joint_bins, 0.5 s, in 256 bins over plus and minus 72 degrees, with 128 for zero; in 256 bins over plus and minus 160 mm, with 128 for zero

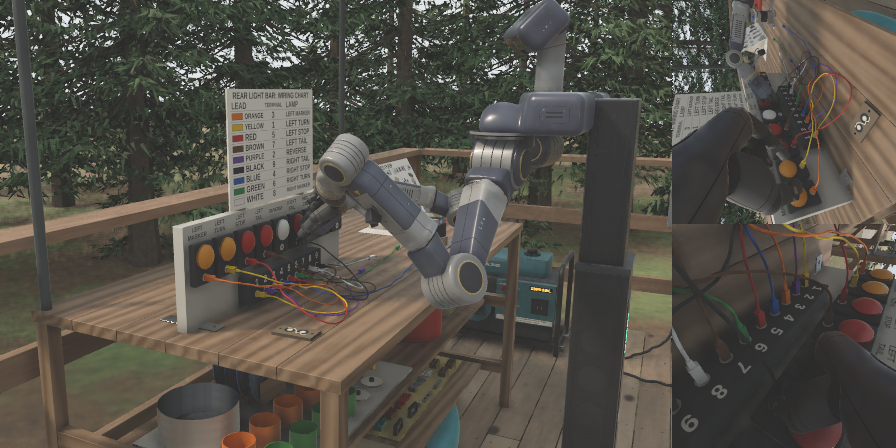R joints 15 52 -51 66 44 -51 -85, 694 -42 135, 79 -15 -60, -1 97 -26, 1, tips 17 36 124, 16 59 125, 7 45 63, -10 43 56, -22 42 51. L joints 83 53 -30 91 95 -110 -108, 402 441 286, 71 0 -71, 1 100 0, 13, tips 15 -27 124, 15 -67 126, 6 -44 74, -10 -41 66, -21 -39 59. Torso joints 646. Base. Camera -224 1534 556, 45 -87 -20, -89 -46 0

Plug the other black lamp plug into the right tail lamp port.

129 127 128 130 127 127 129 30 127 121 129 127 135 128 128 126 131 128 128 132 128 126 130 128 128 128 128 128 128 128 34 128 128 128 128 128 128 128 128 128 128 128 128 128 128 128 128 128 128 128
